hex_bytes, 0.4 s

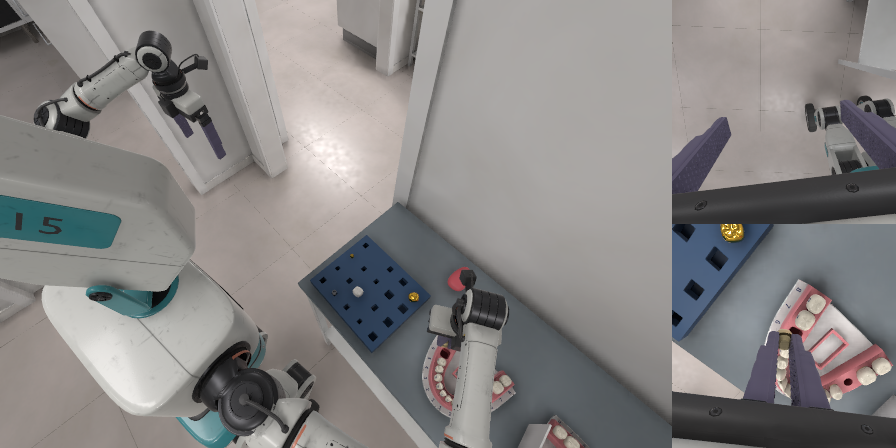R 213 818 161, -1 100 0, 96 1 -27, 13. L -397 641 656, 0 100 0, 79 0 -62, 128. Base. Camera 1786, -5 86 51, 100 5 0

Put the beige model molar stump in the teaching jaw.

77F8B888F7F7803B81ED4800800800800800800000800800800
